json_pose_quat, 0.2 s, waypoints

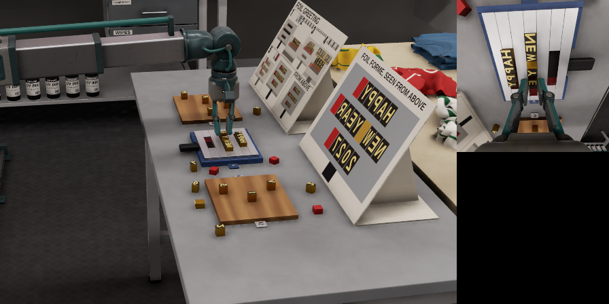R 860 22 48, 0 0 -100, -100 2 0, 17. Base. Camera 482 -1742 808, 20 89 -42, 98 -21 2
{"arm": {"position": [0.860, 0.022, 0.048], "rotation": [0.002, -0.702, 0.712, 0.000], "gripper": 0.017}, "base": [0.000, 0.000, 0.000]}

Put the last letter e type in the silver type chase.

{"arm": {"position": [0.860, 0.021, 0.043], "gripper": 0.007}}
